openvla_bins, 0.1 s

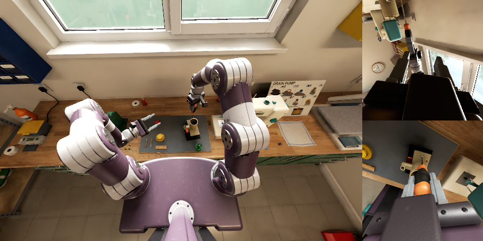R 84 -84 782, -1 50 86, 80 -52 31, 31. L -154 -3 732, 79 -49 38, -56 -83 9, 54. Base. Camera 889, 0 -52 -86

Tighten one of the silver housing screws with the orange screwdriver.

128 127 128 128 105 89 1 128 128 128 128 128 128 147 128 128 128
